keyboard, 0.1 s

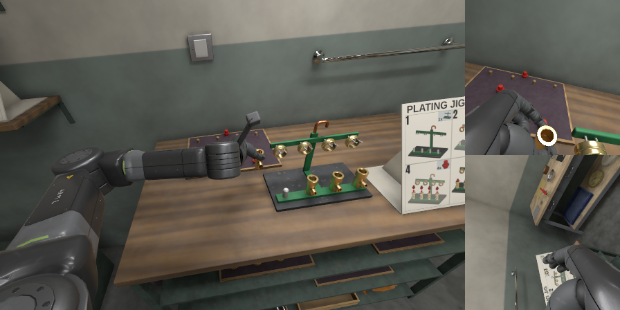R 412 -21 75, 16 -10 98, 90 43 -10, 96, tips 15 -12 123, 21 106 124, 4 106 125, -13 107 122, -28 104 102. L 55 366 474, 67 65 36, 47 0 -88, 14, tips 15 -26 124, 15 -66 125, 6 -45 62, -10 -43 56, -22 -42 51. Base. Head 33 32. Camera 1317, -4 61 79, 100 6 0

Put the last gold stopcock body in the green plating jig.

L> d11 r1 s19 x14
